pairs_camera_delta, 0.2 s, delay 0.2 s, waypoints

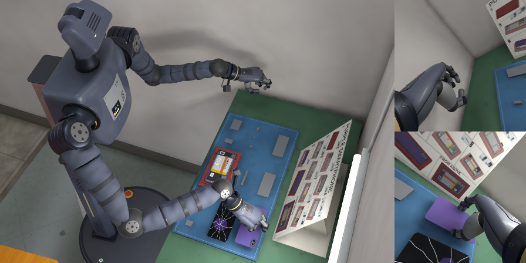R 193 329 1652, 6 63 77, 92 26 -28, 56, tips 15 13 124, 23 83 125, 7 86 126, -9 41 57, -21 41 51. L 270 -170 1923, 49 53 70, -87 30 38, 8, tips 17 -30 106, 18 -64 108, 6 -43 74, -10 -40 66, -21 -39 60. Camera 1548, -5 -63 -78

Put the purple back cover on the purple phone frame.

R: position x=-28 y=-71 z=+16 rotation rx=+1.1 ry=+9.8 rz=-8.1 grip=-15 thumb thumb_x=+1 thumb_y=+10 thumb_z=-1 index index_x=+0 index_y=-3 index_z=+0 middle middle_x=+0 middle_y=-6 middle_z=-1 ring ring_x=-1 ring_y=+1 ring_z=-1 little little_x=+0 little_y=+0 little_z=-1 | L: position x=-1 y=-1 z=+0 grip=+1 thumb thumb_x=+0 thumb_y=+0 thumb_z=+0 index index_x=+0 index_y=-1 index_z=+0 middle middle_x=+0 middle_y=+0 middle_z=-1 ring ring_x=-1 ring_y=-1 ring_z=-1 little little_x=+0 little_y=-1 little_z=-1
